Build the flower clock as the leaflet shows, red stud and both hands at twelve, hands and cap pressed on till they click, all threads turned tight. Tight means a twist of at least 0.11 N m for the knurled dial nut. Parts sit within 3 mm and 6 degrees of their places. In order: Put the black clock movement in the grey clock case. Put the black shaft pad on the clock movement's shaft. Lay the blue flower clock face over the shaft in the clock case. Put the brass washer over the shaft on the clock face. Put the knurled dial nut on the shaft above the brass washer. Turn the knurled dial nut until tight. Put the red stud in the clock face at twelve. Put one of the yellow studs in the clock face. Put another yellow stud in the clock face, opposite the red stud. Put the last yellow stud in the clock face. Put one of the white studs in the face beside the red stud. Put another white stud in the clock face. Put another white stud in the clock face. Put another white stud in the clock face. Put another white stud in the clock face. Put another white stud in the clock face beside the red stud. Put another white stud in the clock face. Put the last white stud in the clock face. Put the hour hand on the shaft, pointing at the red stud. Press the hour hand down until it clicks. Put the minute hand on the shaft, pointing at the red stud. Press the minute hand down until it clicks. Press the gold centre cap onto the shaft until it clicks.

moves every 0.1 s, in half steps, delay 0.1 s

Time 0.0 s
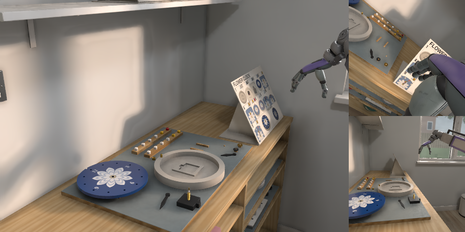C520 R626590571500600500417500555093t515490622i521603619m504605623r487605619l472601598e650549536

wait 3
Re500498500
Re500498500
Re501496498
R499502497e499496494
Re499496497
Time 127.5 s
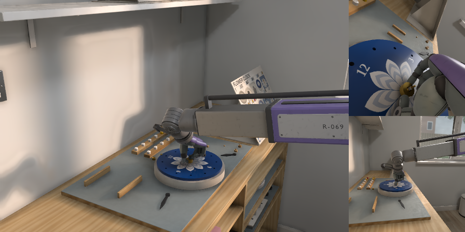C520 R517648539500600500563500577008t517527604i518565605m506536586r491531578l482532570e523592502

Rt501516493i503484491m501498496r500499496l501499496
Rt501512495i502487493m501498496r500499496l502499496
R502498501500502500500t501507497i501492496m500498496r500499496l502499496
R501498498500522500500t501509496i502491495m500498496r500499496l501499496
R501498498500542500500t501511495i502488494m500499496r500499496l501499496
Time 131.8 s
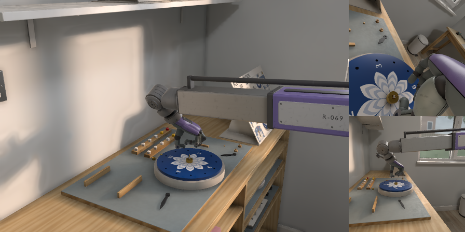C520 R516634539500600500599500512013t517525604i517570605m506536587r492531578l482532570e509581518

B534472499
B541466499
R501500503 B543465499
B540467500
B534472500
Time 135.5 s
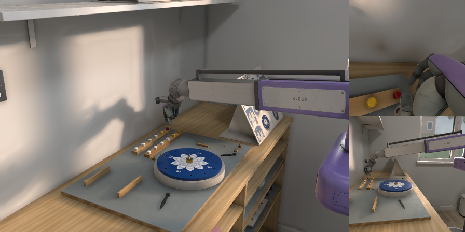C520 R496647633500600500473500596004t518531604i518564604m506536587r492532578l482532571e523592589

R501532498
R501538498
R501536498
R501520498
hold
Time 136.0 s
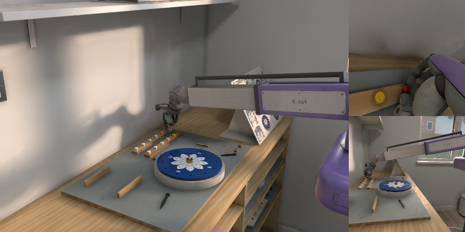C520 R495655633500600500473500596004t518531604i518564604m506536587r492532578l482532571e522599589

hold
Rt500504500i500497501
R503500499t500505500i500496500
Ri500496500
Rt500501499i499500500
Rt500499499i500499500m500500499r500499498l501500499
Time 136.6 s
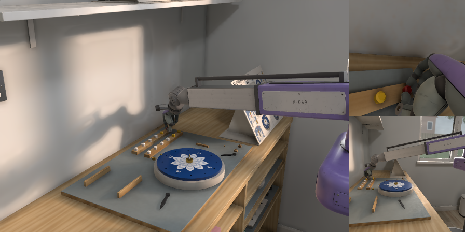C520 R495655633500600500473500596000t518535605i518562604m506536587r492532578l482532571e522600589

Rm500499497r500499497l501500498
Rt500500499m500499496r500499496l501500497
Ri500498500
Rt500501500m500499498r500499497l501500498
Rt500501500
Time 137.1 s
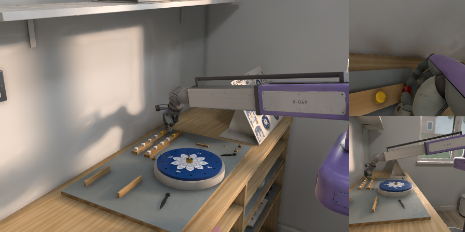C520 R495655633500600500473500596000t518534604i519561604m506535583r492531575l482532567e522600589

Rm500499499
R503498499
R503496499t500501499m500500499
R503490499
R503484499
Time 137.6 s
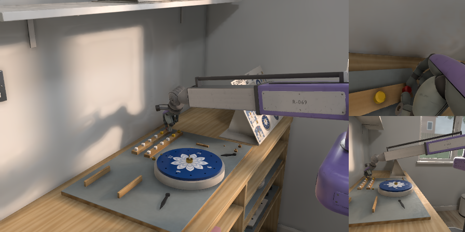C520 R496655633500600500473500596000t518534604i518561604m506534581r492530574l482532566e523600589

R501480498
R501478498
R501470496
R502458489
R502450468
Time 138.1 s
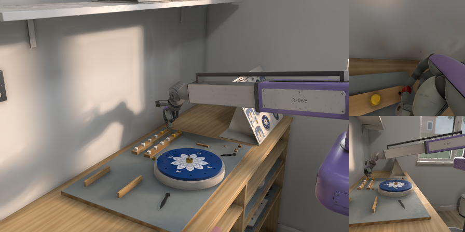C520 R496649633500600500473500596000t518534604i518561605m506534581r492530574l482532566e523595588

R501450436
R502458410
R502468396
R502476391
R503482387
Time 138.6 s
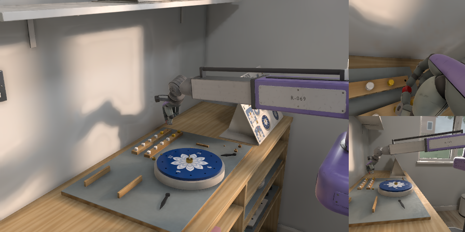C520 R496639613500600500473500596000t518534604i518561605m506534581r492530574l482532566e524586572

R504488385
R502492384
R501496386
R500498387
R502502388
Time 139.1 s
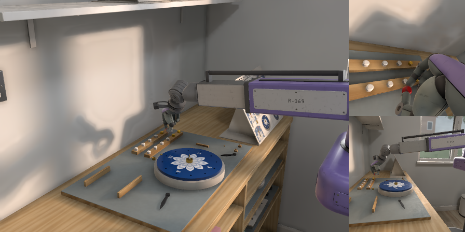C520 R496637583500600500473499596000t518534604i518561605m506534581r492530574l482532566e527583544

R503506387
R502512391
R501516400
R501522422
R501528451
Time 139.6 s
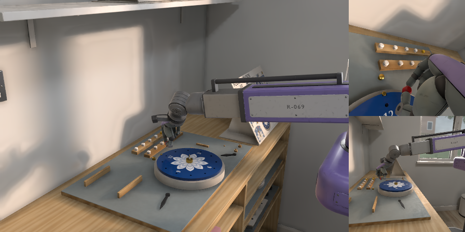C520 R496640556500600501473499596000t518534604i518561605m506534581r492530574l482532566e529585519

R503524478
hold
R501502498
hold
hold
R499504502
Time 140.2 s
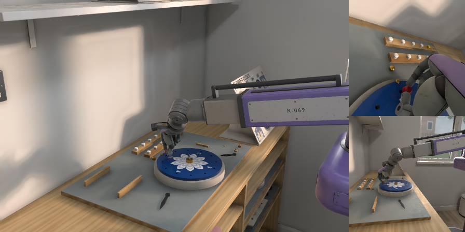C520 R496644551500600500473500596000t518534604i518561605m506534581r492530574l482532566e529588514

R497510505
R498512503
R501510503
R503506499
R503504499
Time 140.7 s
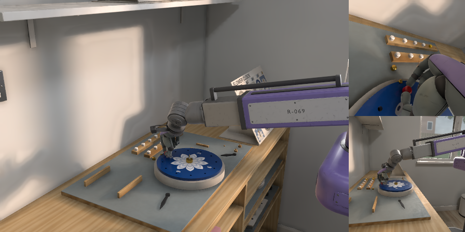C520 R495646552500600500473500596000t518534604i518561605m506534581r492530574l482532566e528590514

R500502500
R500502500
hold
hold
hold
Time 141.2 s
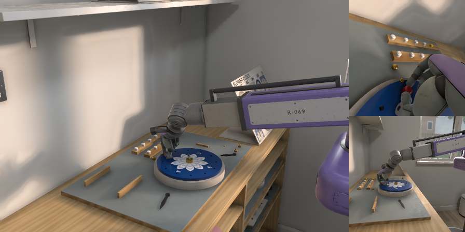C520 R495647551500600500473500596000t518534604i518561605m506534581r492530574l482532566e528591514

hold
R502500501i500500499
Rt500499500i500501500
R503496499
R503490499t500498500i500501500
R503486499t500498500i500502500
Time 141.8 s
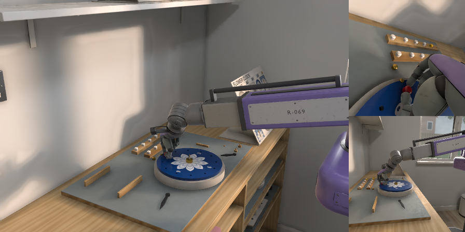C520 R495647551500600500473500596000t518533604i518562605m506534581r492530574l482532566e528591514

R502480501t500498500
R501474503m500501502r500500502l500500502
R502466508m500501503r500501503
R501462520m500501503l500501503
R497464548m500501503r499501502
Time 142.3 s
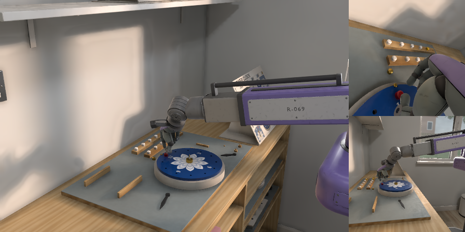C520 R495641552500600500473500596003t518531604i518564605m506535583r492530576l482532568e528587515

R494472578m500501503l500501502
R493480601
R494488614
R493494620
R492498622l500500501
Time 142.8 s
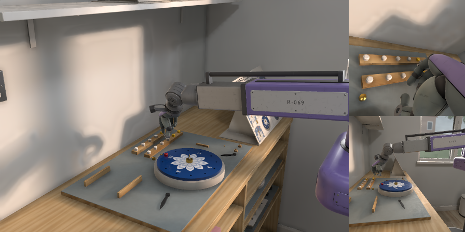C520 R493636575500600499473501596004t518531604i518564605m506536586r491531578l482533570e525582533

R491504619
R491508619
R492516617l501500501
R494522614
R495532602
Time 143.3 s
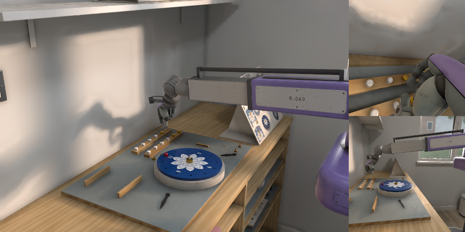C520 R491638606500600499473501596004t518531604i518564605m506536586r491531578l482532570e520584561

R495540583
R496544553
R500544526
R502538508
R502532501
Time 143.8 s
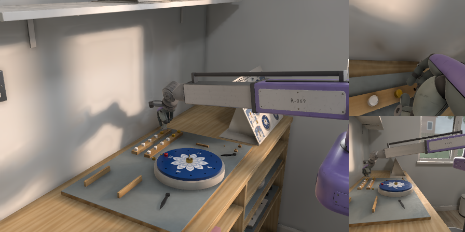C520 R489649622500600499473501596004t518531604i518564605m506536586r491531578l482532570e518593579

R501526498
R501520498
R501514498
R501510498
hold
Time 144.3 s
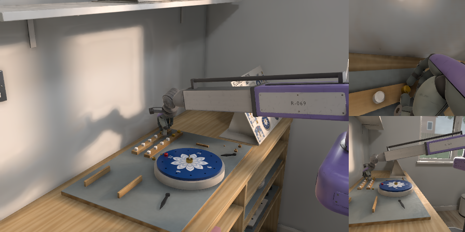C520 R489655622500600500473500596004t518531604i518564605m506536586r491531578l482532570e518599579

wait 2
Rt500503500i500497500
Rt500505501i500496500
R502500501t500504500i500496500
Rt500502500i500498500
Rt500499499m500500499r500500498l501500499
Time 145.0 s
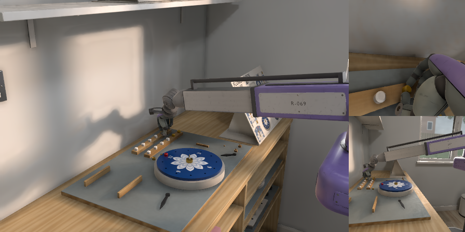C520 R489655622500600500473500596000t518534604i518561604m506536586r491531578l482532570e517600579

Rm500499497r500499497l501500498
Rt500500499m500499496r500499496l501500497
Rt500502499m500499497r500499496
Rm500499498
Rl501500499
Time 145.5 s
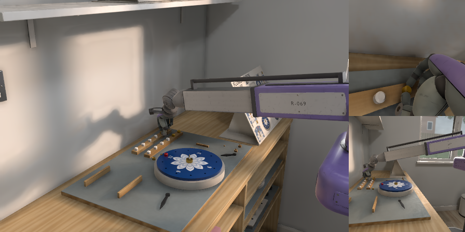C520 R489655623500600500473500596000t518534603i519561604m507535583r491530575l482532567e517600579

Rt500501500m500499499r500500498
hold
R501496498
R501490498
R503486499
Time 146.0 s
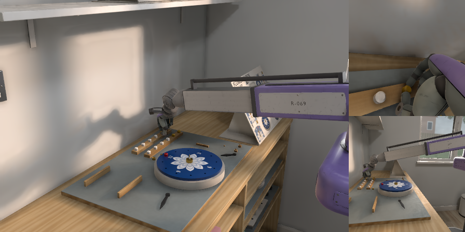C520 R489655622500600500473500596000t518534604i518561605m507534582r491530573l482532566e517599579

R503480499
R503476499
R503468495
R507456490
R519448472500506500500
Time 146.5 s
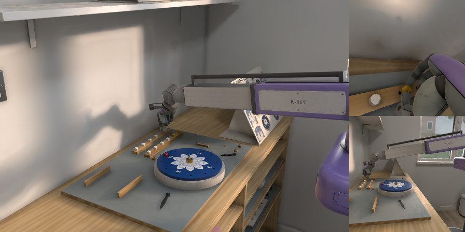C520 R490649622500600500473500596000t518534604i518561605m507534582r491530573l482532566e518595578

R536448445500514500500i500498499
R551454419500520500500
R562466407500522500500
R564478403500524500500
R563486400498524499500
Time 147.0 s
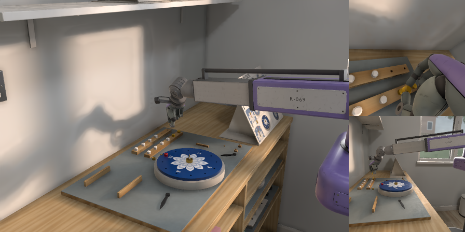C520 R501638604499600500487499599000t518534604i518561605m507534582r491530573l482532566e525585562

R563490400498524499500
R564494399499524497500
R566500400499526497500
R563506400498526499500
R561512404498524499500
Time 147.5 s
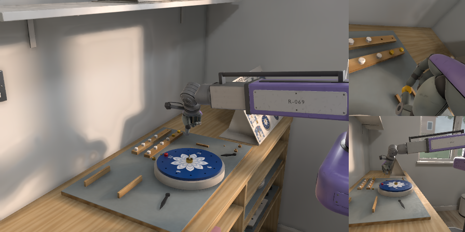C520 R517637579500600501510499600000t518534604i518561605m507534582r491530573l482532566e537583537

R557518413498522499500
R546524430498516499500
R531530456498510499500
R514526478498506499500
hold
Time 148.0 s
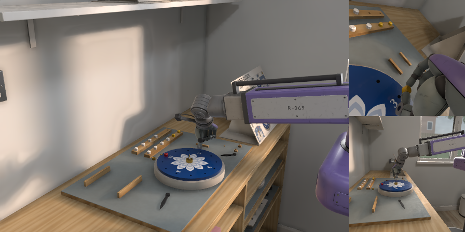C520 R528643561500600501524499597000t518534604i518561605m507534582r491530573l482532566e546586519

hold
hold
hold
R503506499
R503510499
R502512501
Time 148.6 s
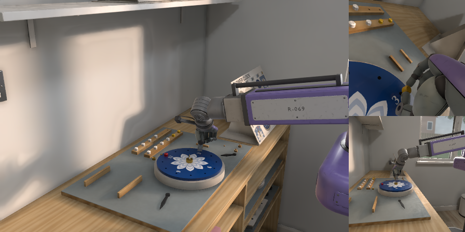C520 R528644560500600500525500597000t518534604i518561605m507534582r491530573l482532566e545588519

R502510501
R503508499
R503504499
R502504501
hold
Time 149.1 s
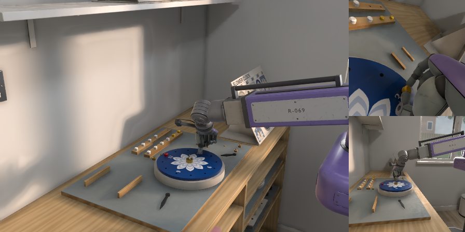C520 R529647560500600500525500597000t518534604i518561605m507534582r491530573l482532566e545590519

hold
hold
R503500499i500499499
Ri500501500r500500501l501500500
Rt500499500r500500501l500500501
R500496500r500500499l499500500
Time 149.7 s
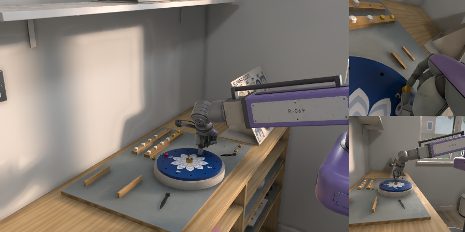C520 R529647560500600500525500597000t518534604i518562604m507534582r492530574l482532566e546591519

R500492500t500498500i500501500r500500499l500501500
R502486501t500498500l501500500
R503480499t500498500i499502500l501500500
R502474501m500501502r500500502l500500501
R498466511500498500500i500501500m500501503l500501502
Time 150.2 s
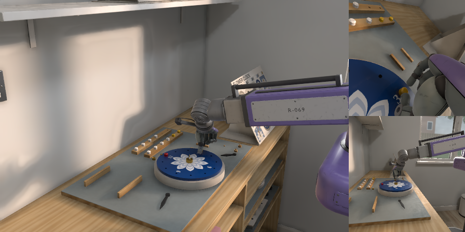C520 R529645560500600500525500597002t518532604i518563605m507534582r492530574l482532566e546589519

R492460526500494500500r500501503
R483466558500486500500m500501503l500501502
R474474591500480500500r500501502
R467484615500474500500l500500503
R465490623502472501500
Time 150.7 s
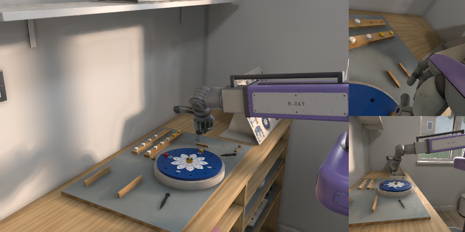C520 R525637572500600500516500599003t518531604i518564605m507535586r492531577l482533568e544582528

R462498626502470501500
R462504626502470501500m499501501
R464512627501470503500
R464520627501472503500
R467530615502474501500
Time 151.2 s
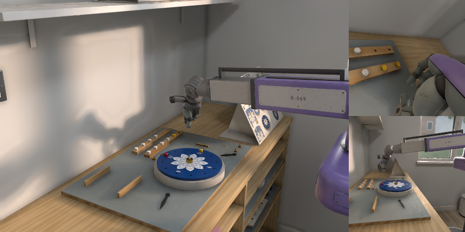C520 R515637604501600499490501599004t518531604i518564605m506536587r492532578l482533570e538583559

R471540598503478502500
R480548566503484502500
R491550535
R498542511502496501500
R502534501
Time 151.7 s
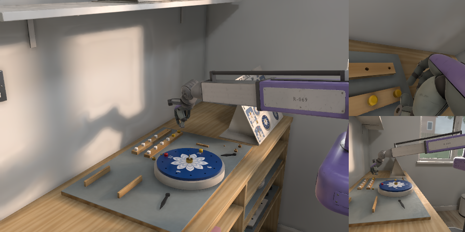C520 R509648626501600500474500596004t518531604i518564605m506536587r492532578l482533570e535592580

R501526498
R501520498
R501516498
R501510498
hold
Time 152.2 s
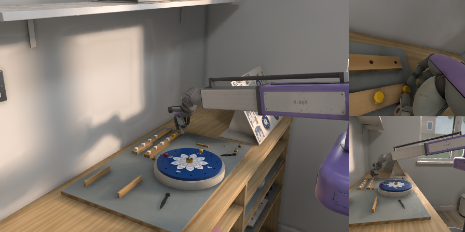C520 R509655626500600500473500596004t518531604i518564605m506536587r492532578l482533570e535599581

R501502498
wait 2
Rt500502500i500499501
Rt500505500i500496500
hold
Ri500496500
Rt500499499i500499500
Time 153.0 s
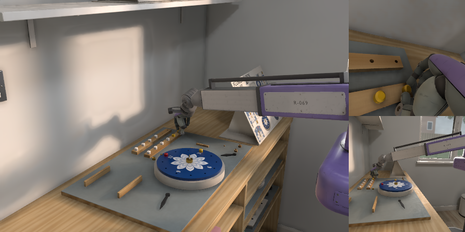C520 R509655626500600500473500596000t517534604i518562604m506536587r492532578l482533570e535599581

Rm501499497r500499497l501499498
Rt500500499m501498496r500499496l501499497
Rr500499496
Rm500499497r500499497l501500498
Ri500499500
